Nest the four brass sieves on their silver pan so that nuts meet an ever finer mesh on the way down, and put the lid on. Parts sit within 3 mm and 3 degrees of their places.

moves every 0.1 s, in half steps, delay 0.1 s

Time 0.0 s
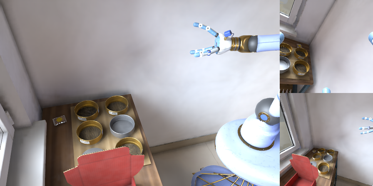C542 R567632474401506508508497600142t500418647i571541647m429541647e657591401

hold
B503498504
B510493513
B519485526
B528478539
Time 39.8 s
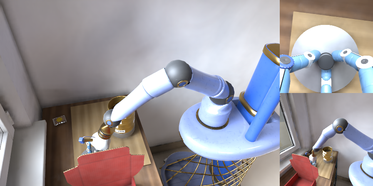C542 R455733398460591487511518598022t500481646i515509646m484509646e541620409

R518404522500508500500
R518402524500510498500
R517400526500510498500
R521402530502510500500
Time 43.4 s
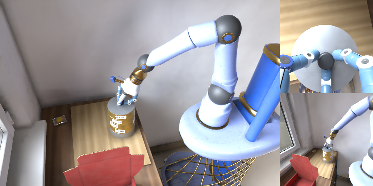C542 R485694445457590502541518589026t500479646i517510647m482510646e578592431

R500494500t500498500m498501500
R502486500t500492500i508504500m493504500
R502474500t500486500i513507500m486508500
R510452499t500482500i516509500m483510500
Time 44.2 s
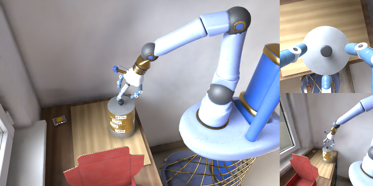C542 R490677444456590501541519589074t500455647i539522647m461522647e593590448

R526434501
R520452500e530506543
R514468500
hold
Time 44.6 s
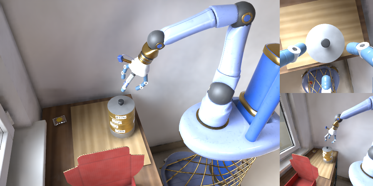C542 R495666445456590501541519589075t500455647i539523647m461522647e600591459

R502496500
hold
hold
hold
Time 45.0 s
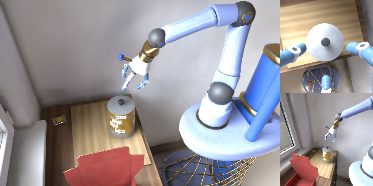C542 R495666445457590501541518589075t500455647i539523647m461522647e600591459

hold
hold
hold
hold
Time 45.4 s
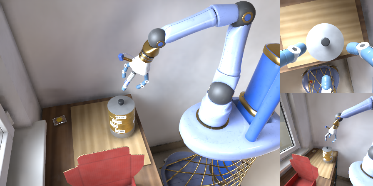C542 R495666445457590501541518589075t500455647i539523647m461522647e600591459

hold
hold
hold
hold
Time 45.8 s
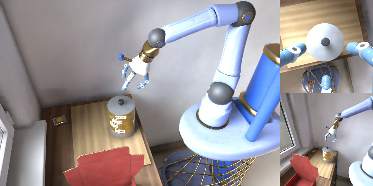C542 R495666445457590501541518589075t500455647i539523647m461522647e600591459

done
